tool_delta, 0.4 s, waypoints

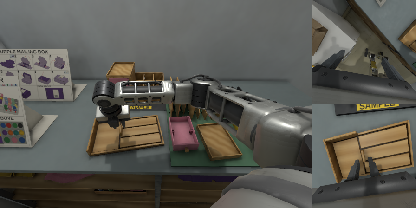R -154 418 346, -5 96 26, 99 1 16, 26. L -473 189 62, 0 100 0, 87 0 50, 110. Base. Head -30 41. Camera 1347, 0 66 75, 100 0 0

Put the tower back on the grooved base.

R538582422496499514497 L500500500 B500500500
